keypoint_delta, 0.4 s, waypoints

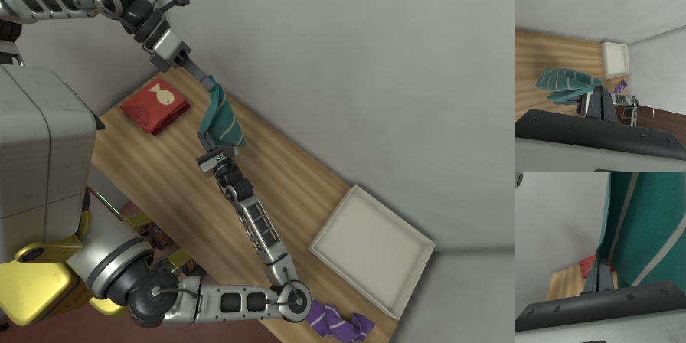R -116 617 337, -55 9 83, 84 1 55, 2. L -78 420 359, 68 69 -25, 34 -60 -73, 2. Base. Camera 1653, 7 94 35, 100 -8 0

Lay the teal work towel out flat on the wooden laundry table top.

R500440500497500498504500503 L500440501501498496498503502
